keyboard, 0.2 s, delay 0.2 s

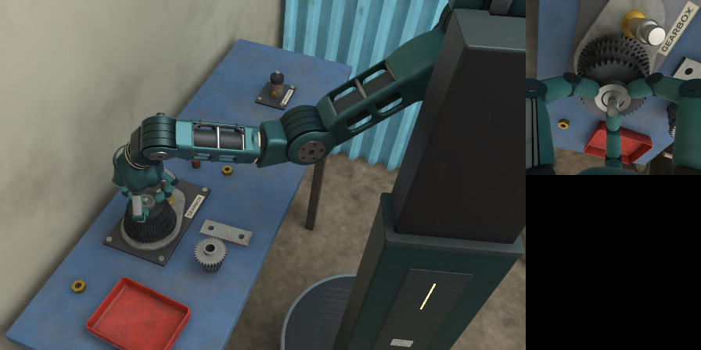R -222 815 652, 0 100 0, 87 0 -49, 34, tips 0 -27 136, 22 13 136, -21 12 136. Base. Camera 897, 2 74 68, 100 -3 0

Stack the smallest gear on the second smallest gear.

> z6 thumb 0 -2 -1 index 2 1 0 middle -1 0 0
